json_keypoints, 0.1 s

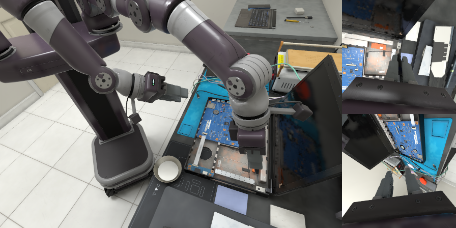R 433 326 935, 14 86 -49, -60 -32 -73, 32. L 682 409 881, 31 11 -94, 71 -69 16, 11. Camera 811 177 1291, -66 19 -73, 38 92 -10
{"right": {"points": [416.0, 223.3, 994.3, 448.6, 334.7, 954.2, 417.4, 318.1, 916.3]}, "left": {"points": [644.9, 396.1, 994.0, 693.5, 398.3, 883.2, 671.4, 419.8, 878.3]}}

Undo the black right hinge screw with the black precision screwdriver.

{"right": {"points": [415.9, 223.1, 994.3, 448.5, 334.5, 954.3, 417.3, 317.9, 916.3]}, "left": {"points": [645.1, 396.0, 994.2, 689.8, 402.1, 882.6, 675.6, 415.8, 879.4]}}
